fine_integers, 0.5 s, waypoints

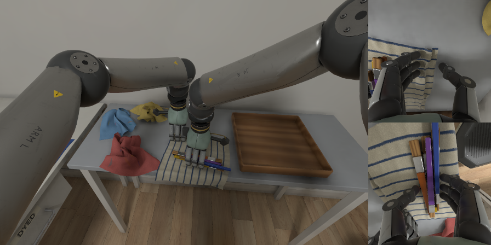R 558 -6 22, 0 0 -100, -98 22 0, 42, tips 0 -31 145, 23 29 147, 0 29 147, -23 29 147. L 679 77 20, 6 1 -100, 100 -1 6, 38, tips 0 29 145, 23 -27 147, 0 -27 147, -23 -27 147. Base. Camera 139 8 550, 75 7 -65, 9 -100 0
55801,-580,2152,19638,-24459,-1,4196,0,-3052,14508,2303,2944,14676,0,2914,14670,-2303,2943,14681,67900,7710,1968,22038,21875,669,3823,0,2850,14511,2303,-2685,14681,0,-2743,14682,-2303,-2715,14662,0,0,0

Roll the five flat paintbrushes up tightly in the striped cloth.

56586,1279,2122,19428,-24614,-14,4145,0,-2972,14512,2303,2969,14675,0,2948,14669,-2303,2929,14681,67926,7700,1651,22034,21857,723,3888,0,2834,14509,2303,-2716,14731,0,-2758,14739,-2303,-2890,14731,1,0,0
